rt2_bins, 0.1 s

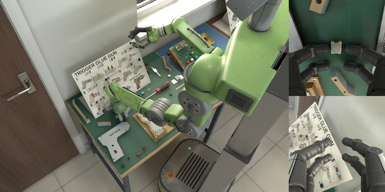R 600 -81 1094, 75 53 -39, 66 -56 50, 20, tips 18 -18 147, 18 18 146, -18 18 146, -18 -18 146. L 514 166 742, -2 -5 -100, 93 -37 0, 26, tips 18 21 131, 18 -21 130, -18 -21 130, -18 21 130. Base. Camera -67 696 2009, 35 -46 -81, -80 -60 0

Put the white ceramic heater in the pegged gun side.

0 128 128 128 128 128 128 215 128 128 128 128 128 128 128 128 128 128 128 128 128 128 128 128 128 128 218 128 124 128 128 131 128 128 131 128 128 125 128 128 128 128
